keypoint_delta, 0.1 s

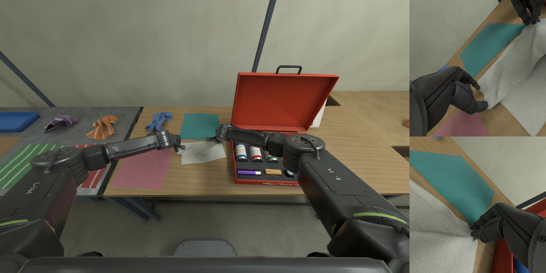R 78 624 506, 0 100 0, -3 0 100, 0, tips 12 34 104, 19 42 105, 4 41 105, -11 38 102, -24 40 92. L -146 608 449, 0 100 0, -13 0 -99, 17, tips 12 -18 104, 13 -61 105, 5 -36 62, -8 -34 55, -18 -33 50. Base. Head 0 49. Camera 642, 0 75 66, 100 0 0

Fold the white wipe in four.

R500500500t506535479i496478488m501490494r500500500l500501500 L500503502500500496499500505t500500500i500500500m500500499r500500500l500500500 B500500500 E501500
